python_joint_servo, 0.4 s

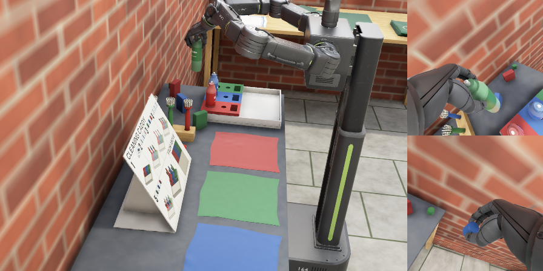R joints 95 61 -97 81 -100 52 -143, 635 -364 202, 3 17 -98, 99 -16 0, 20, tips 13 21 104, 21 53 106, 5 55 106, -8 36 47, -18 35 42. L joints 110 29 -94 95 80 -68 64, 573 23 320, -3 -17 -99, -99 16 0, 37, tips 13 -15 104, 20 -64 105, 6 -64 105, -8 -36 47, -18 -35 42. Torso joints 758. Base. Camera 292 1920 996, 11 -86 -50, -99 -15 4
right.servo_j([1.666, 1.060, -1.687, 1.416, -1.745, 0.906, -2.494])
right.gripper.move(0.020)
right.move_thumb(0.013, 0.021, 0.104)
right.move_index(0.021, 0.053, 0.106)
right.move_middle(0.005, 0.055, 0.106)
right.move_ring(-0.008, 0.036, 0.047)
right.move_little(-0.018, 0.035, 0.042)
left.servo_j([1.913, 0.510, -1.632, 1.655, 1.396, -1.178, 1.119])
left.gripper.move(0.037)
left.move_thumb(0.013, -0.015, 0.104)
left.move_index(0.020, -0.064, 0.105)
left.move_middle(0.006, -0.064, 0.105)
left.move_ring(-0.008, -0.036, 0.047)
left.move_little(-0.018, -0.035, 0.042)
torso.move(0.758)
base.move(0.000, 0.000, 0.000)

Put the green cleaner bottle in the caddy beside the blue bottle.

right.servo_j([1.667, 1.061, -1.687, 1.418, -1.745, 0.907, -2.493])
right.gripper.move(0.005)
right.move_thumb(0.014, 0.042, 0.097)
right.move_index(0.018, 0.040, 0.102)
right.move_middle(0.005, 0.045, 0.102)
right.move_little(-0.018, 0.034, 0.043)
left.servo_j([1.879, 0.285, -1.581, 1.543, 1.427, -1.140, 1.030])
left.gripper.move(0.022)
left.move_thumb(0.015, -0.039, 0.098)
left.move_index(0.019, -0.052, 0.102)
left.move_middle(0.005, -0.052, 0.101)
